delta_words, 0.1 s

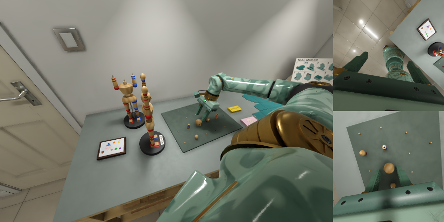R 198 465 467, -23 97 -11, -40 1 92, 44. L -383 171 11, 0 100 0, 70 0 72, 110. Base. Head -46 42. Camera 551, 0 67 74, 100 0 0

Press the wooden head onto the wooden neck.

R right 2 down 4 tipaway 0 L right 0
